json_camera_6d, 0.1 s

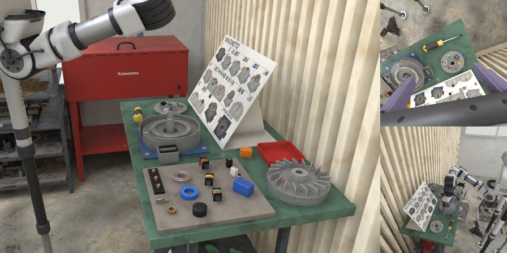R -163 -327 1212, -2 90 43, -1 -43 90, 110. Base. Camera 519, 2 -90 -43
{"arm": {"position": [-0.163, -0.327, 1.212], "rotation": [-1.000, -0.016, -0.016, -0.008, -0.428, 0.904], "gripper": 0.110}, "base": [0.000, 0.000, 0.000]}

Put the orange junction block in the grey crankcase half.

{"arm": {"position": [-0.163, -0.327, 1.212], "rotation": [-1.000, -0.016, -0.016, -0.008, -0.428, 0.904], "gripper": 0.110}, "base": [0.003, -0.004, -0.002]}
